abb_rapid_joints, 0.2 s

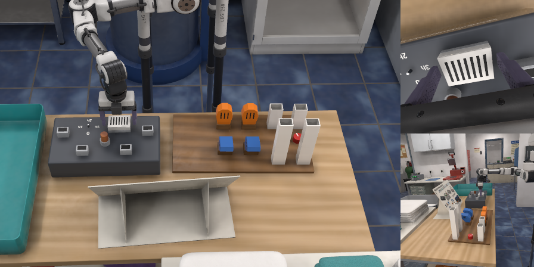R joints 84 87 -85 110 89 -95 25, 651 -235 114, 0 0 -100, 0 100 0, 90. Torso joints 679. Base. Camera 1937 -79 1541, -65 6 -76, 6 100 3
MoveAbsJ [84.3,87.3,-85.5,109.6,88.7,-95.1,25.2], vmax, fine, tool0;
g_MoveTo 90.2;
Set_torso [679.5];
Set_base [0.0,0.0,0.0];

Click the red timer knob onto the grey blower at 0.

MoveAbsJ [84.1,88.3,-83.8,109.6,90.2,-96.4,25.4], vmax, fine, tool0;
